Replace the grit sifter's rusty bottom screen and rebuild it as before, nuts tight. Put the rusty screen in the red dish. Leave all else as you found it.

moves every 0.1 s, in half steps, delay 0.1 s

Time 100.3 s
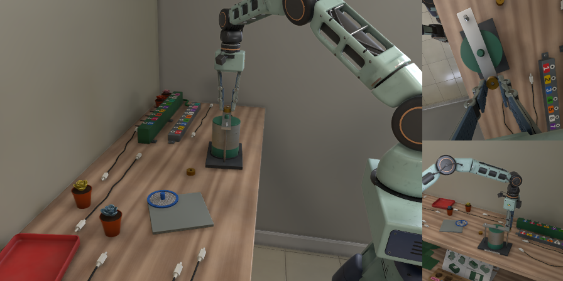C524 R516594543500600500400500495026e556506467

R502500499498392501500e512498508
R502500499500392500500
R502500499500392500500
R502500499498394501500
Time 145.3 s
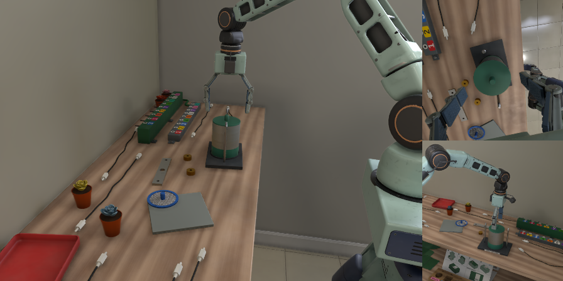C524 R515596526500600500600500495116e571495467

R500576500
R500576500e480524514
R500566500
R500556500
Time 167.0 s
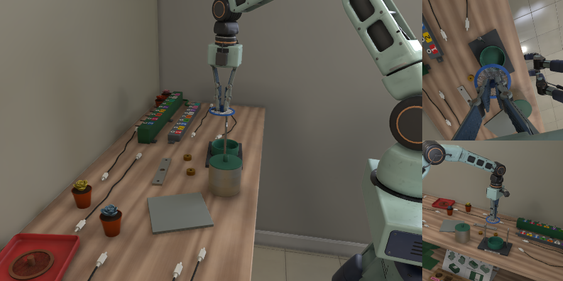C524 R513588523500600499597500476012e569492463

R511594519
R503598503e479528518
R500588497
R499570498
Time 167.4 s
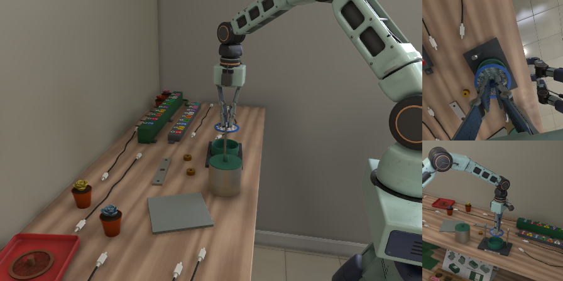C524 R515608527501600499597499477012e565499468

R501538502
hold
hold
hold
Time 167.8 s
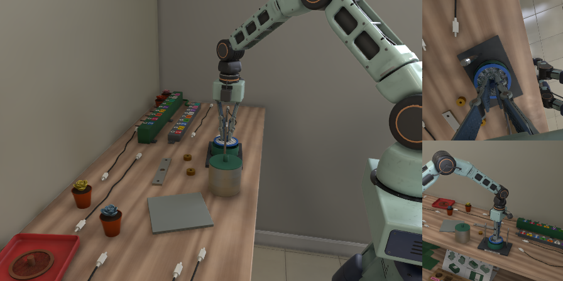C524 R515615527500600500597500477012e564501469

R500508500
R499514498
R499518498
R500516500
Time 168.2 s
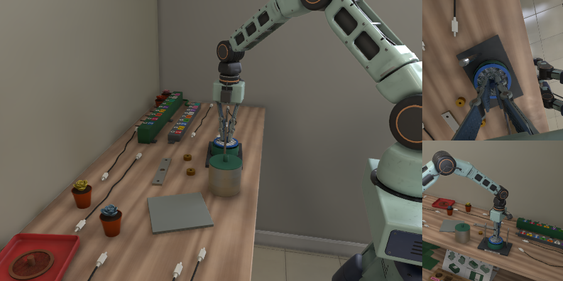C524 R515617527500600500597500477012e564502470

R500516500
R500514500
R500510500
hold
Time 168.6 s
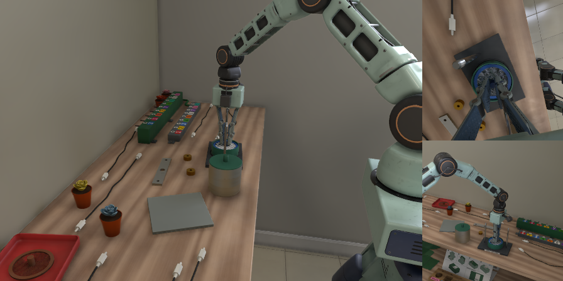C524 R515620527500600500597500477012e563503470

hold
R500500500500500500522
R500498500
R500496500
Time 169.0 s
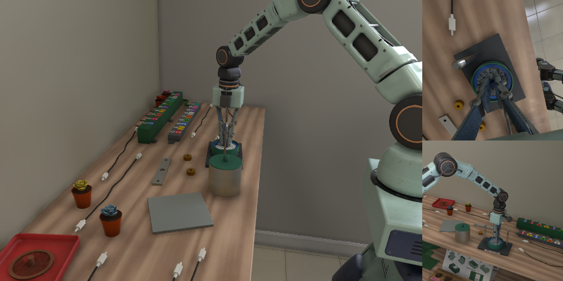C524 R515620527500600500597500477019e563503470

hold
hold
hold
R500468500
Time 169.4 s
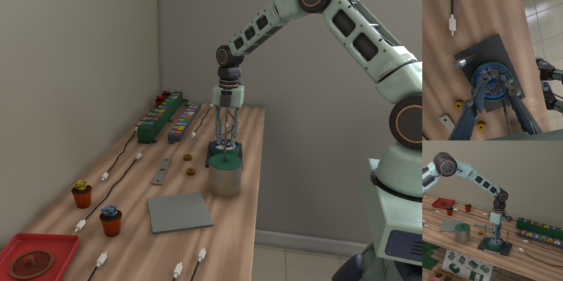C524 R515619527500600500597500477034e563503470

R500434500
R500406500
R502398499
R501396494500498500500
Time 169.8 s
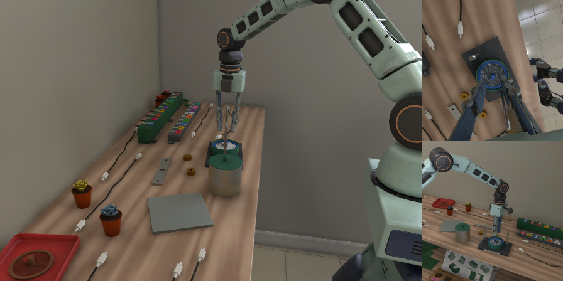C524 R515601527500600500597500477034e567495466

R499402483500498500540
R496436449499494498540
R494472411499492498540
R495498395500490500540
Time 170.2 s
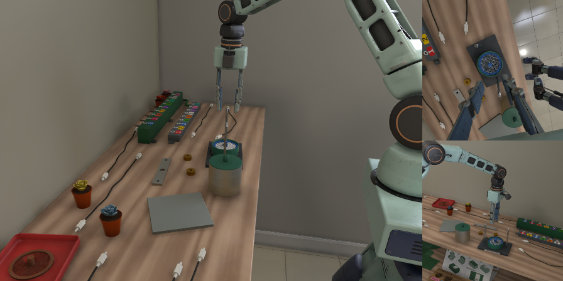C524 R514587516500600500598500481055e572486456

R495510392500490500540
R495524395499490498540
R494534396499490498534
R496540399497490500500
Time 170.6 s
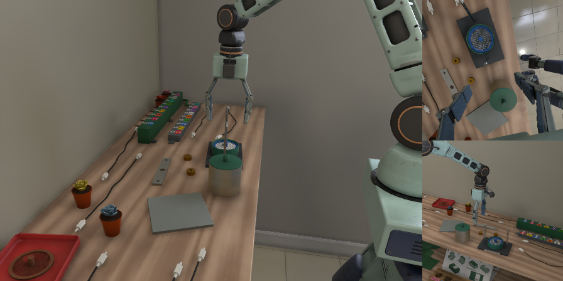C524 R513591493500600501599500488111e574479445

R497540403497490500500
R498536416500492500500
R496528430500492500500
R498514463
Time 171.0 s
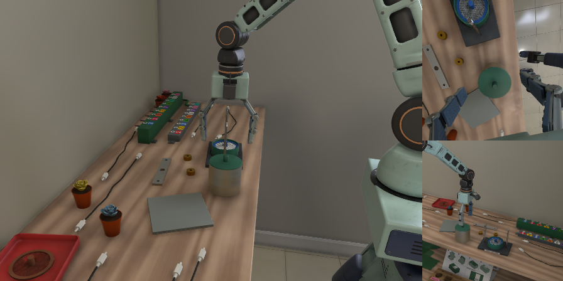C524 R513599474500600501600500495117e575477439

R499506490
hold
R500500500
R500504500
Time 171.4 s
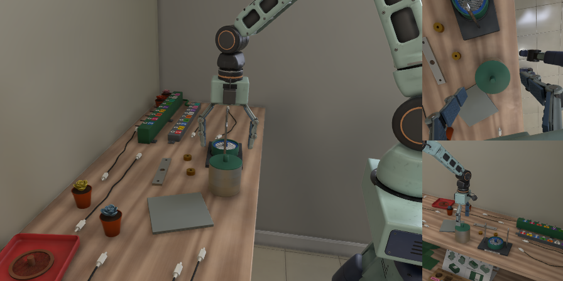C524 R513600473500600500600500495117e574477439

R500524500
R500548500
R500566500
R500574500
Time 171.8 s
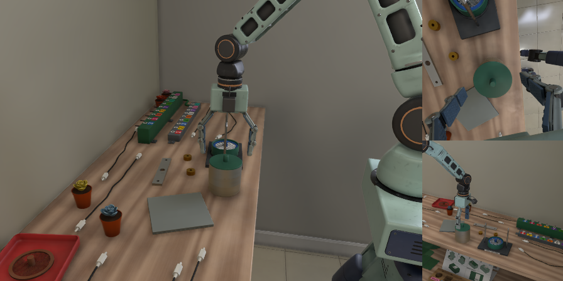C524 R512609473500600500600500496117e570480442

R502576499
R502576499
R500566500
R500554500e469526510
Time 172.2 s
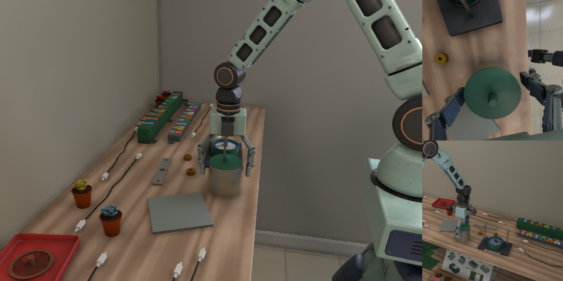C524 R512625473500600500600500496117e562487448

R502530499
R500510500
R501500502
R500500500500500500466
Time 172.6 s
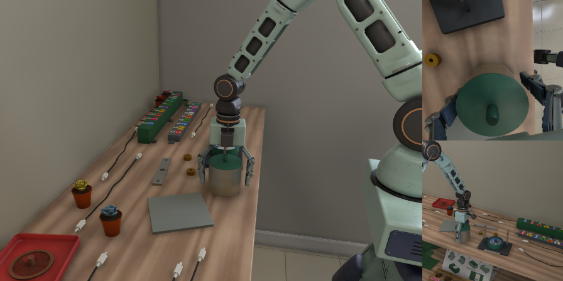C524 R513629473500600500600500496117e560489448

hold
hold
hold
hold
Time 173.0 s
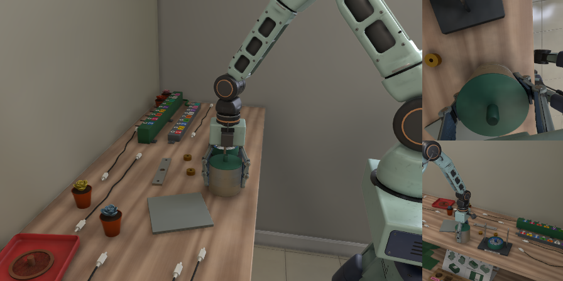C524 R513629473500600500600500496092e560489448

hold
hold
hold
R500468503
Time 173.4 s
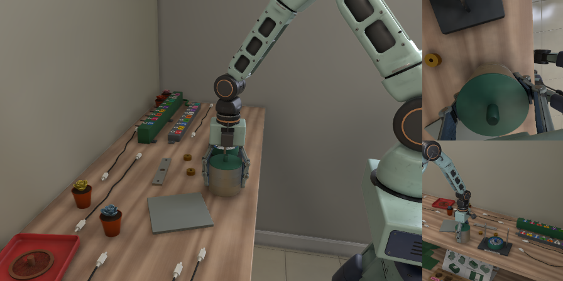C524 R513629473500600500600500496091e560489448

R499436508
R500410518
R500398528
R501394538
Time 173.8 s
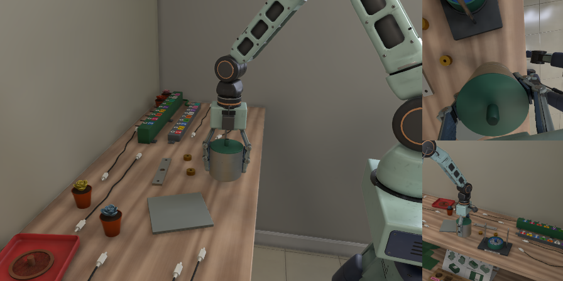C524 R513612476500600500600500496091e569482444

R502400546
R500404550
R501410554
R504426570
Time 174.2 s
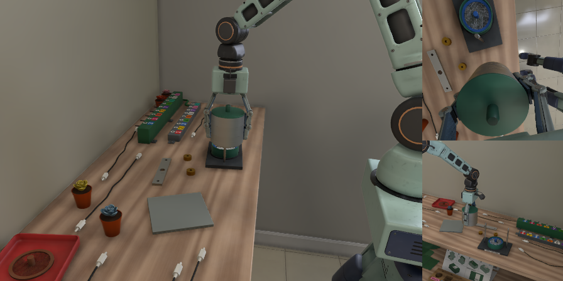C524 R513591487500600500600500496091e576478443

R504448586
R503472600
R503490607
R505502608
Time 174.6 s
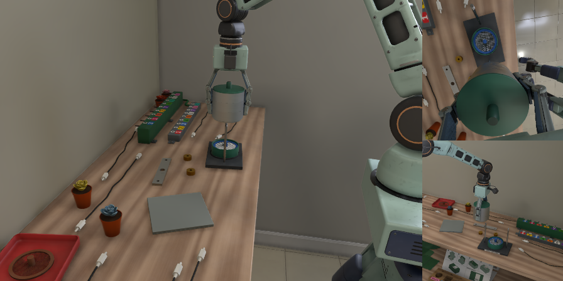C524 R514584508501600500600499495091e574483452

R504514601
R503542578
R502572556
R502594530
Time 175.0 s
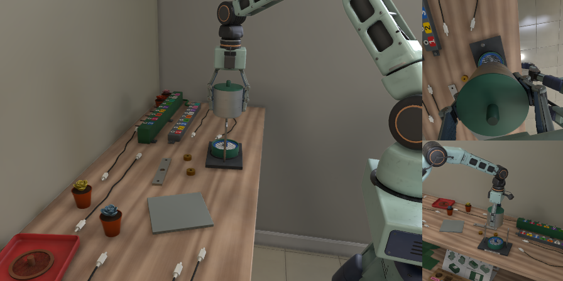C524 R515593525501600499600499495091e570493464

R501600510
R500588497
R499570496
R500536497
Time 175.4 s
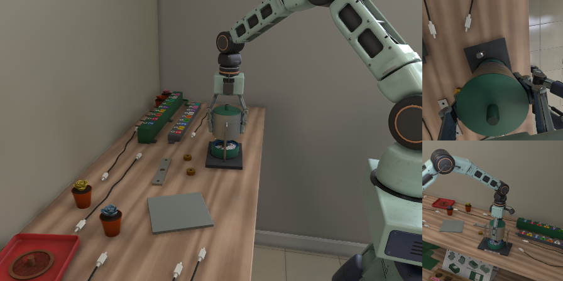C524 R515613527501600500600499496091e566500470

R500510497
hold
hold
R500506500
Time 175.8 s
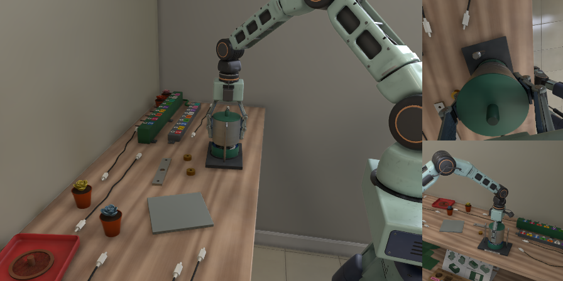C524 R515614526500600500600500496091e566501470

R500514500
R500518500
R500516500
R502508499
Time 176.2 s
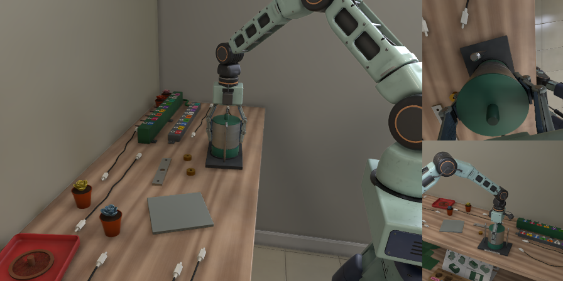C524 R515618526501600500600499496091e565502471

hold
hold
R500502500500500500521
R500500500
hold
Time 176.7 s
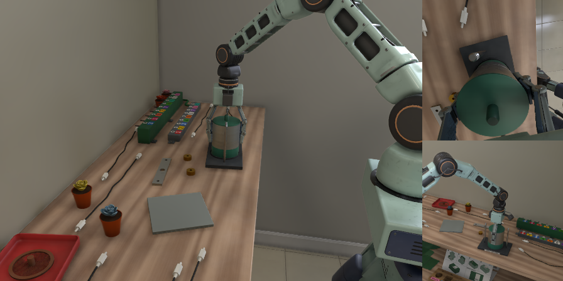C524 R515619526500600500600500496099e565502471

hold
hold
R500470500
R500438500e509472479
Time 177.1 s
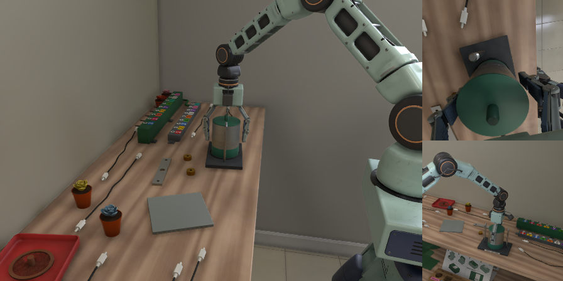C524 R515618526501600500600499496113e566501471

R500412500e514464473
R499406498e515466474
R496402498e516470476
R488408492498500501460e509478477
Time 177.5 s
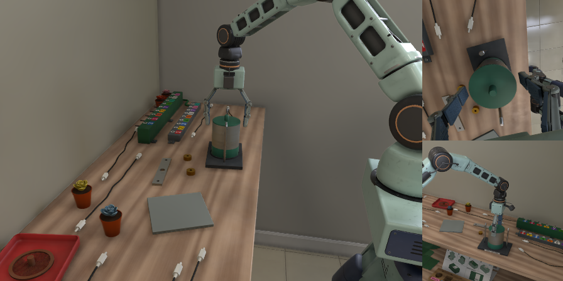C524 R515599526500600501600500495113e569494465

R459432477498500501460e490490479
R431462458499500498460e472504482
R415490448500500497460
R414504447500500500460
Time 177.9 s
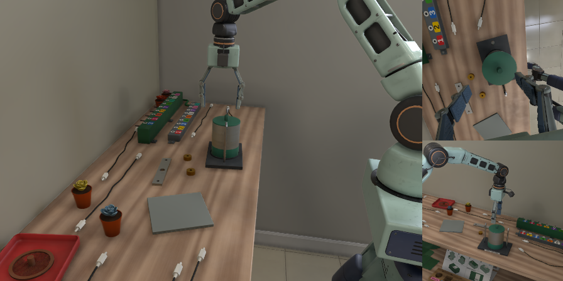C524 R504586520500600500600500495086e564494461

R421524452500500500471
R426546455
R433562460
R437568462
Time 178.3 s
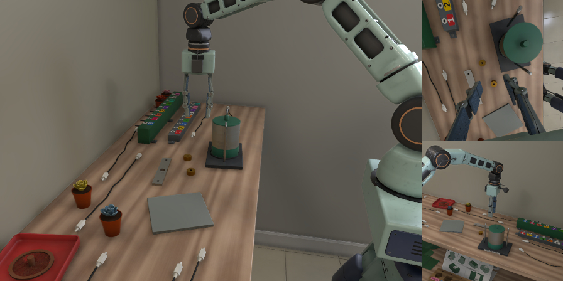C524 R487593510501600500600499495050e554501459

R438570463
R438572463
R439570465
R445570465
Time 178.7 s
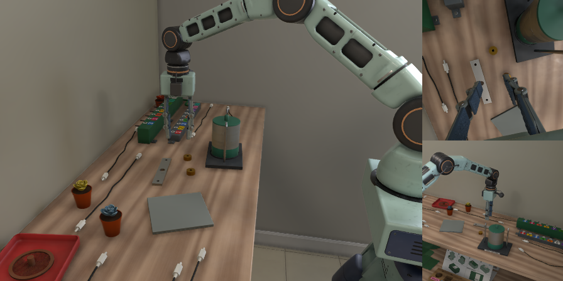C524 R473608501501600500600499495050e543512458

R454566470
R466554481
R482530491
hold
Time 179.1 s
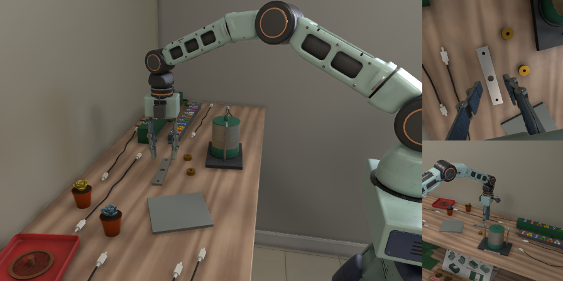C524 R464621496501600500600499495050e537521457

hold
hold
hold
hold
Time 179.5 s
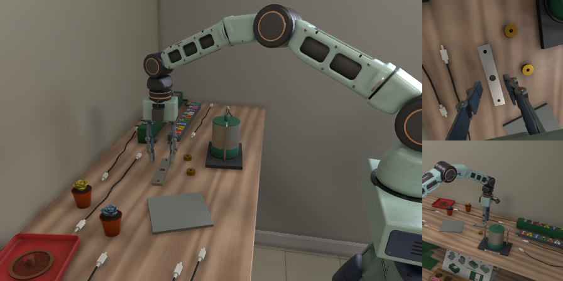C524 R464622496500600500600500495050e537521457

R500518500
R500536500
R500544500
R500538500
